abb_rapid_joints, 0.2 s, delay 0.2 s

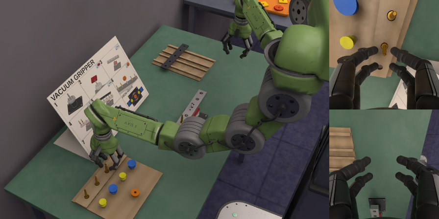R joints 46 -31 88 47 133 131 -91, 347 -469 149, 0 0 -100, -100 4 0, 47, tips 18 -32 146, 18 31 146, -18 31 146, -18 -32 146. L joints 4 22 21 50 38 -115 -138, 593 230 46, -1 0 -100, 99 13 -1, 22, tips 18 19 146, 18 -19 147, -18 -19 147, -18 19 147. Torso joints 801. Base. Camera 70 877 1130, 30 -64 -71, -91 -42 0
T_ROB_R: MoveAbsJ [45.7,-31.3,88.2,47.3,132.6,130.9,-90.9], vmax, fine, tool0;
T_ROB_R: g_MoveTo 47.3;
T_ROB_R: Set_thumb [18.4,-31.9,146.1];
T_ROB_R: Set_index [18.4,31.4,146.3];
T_ROB_R: Set_middle [-18.4,31.2,146.0];
T_ROB_R: Set_ring [-18.4,-32.0,146.2];
T_ROB_L: MoveAbsJ [3.7,22.3,21.2,50.4,38.3,-115.3,-138.2], vmax, fine, tool0;
T_ROB_L: g_MoveTo 22.0;
T_ROB_L: Set_thumb [18.4,19.0,146.2];
T_ROB_L: Set_index [18.4,-19.1,146.7];
T_ROB_L: Set_middle [-18.4,-18.8,146.9];
T_ROB_L: Set_ring [-18.4,18.9,146.9];
Set_torso [801.2];
Set_base [0.0,0.0,0.0];

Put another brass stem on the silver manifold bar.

T_ROB_R: g_MoveTo 47.1;
T_ROB_R: Set_thumb [18.4,-32.7,146.0];
T_ROB_R: Set_index [18.4,30.9,146.2];
T_ROB_R: Set_middle [-18.4,30.7,146.0];
T_ROB_R: Set_ring [-18.4,-32.1,146.2];
T_ROB_L: MoveAbsJ [3.7,22.1,21.1,50.6,38.1,-114.9,-138.4], vmax, fine, tool0;
T_ROB_L: g_MoveTo 18.7;
T_ROB_L: Set_thumb [18.4,17.0,147.2];
T_ROB_L: Set_index [18.4,-16.1,146.7];
T_ROB_L: Set_middle [-18.4,-15.8,146.9];
T_ROB_L: Set_ring [-18.4,14.9,147.0];
Set_base [0.0,0.1,0.0];
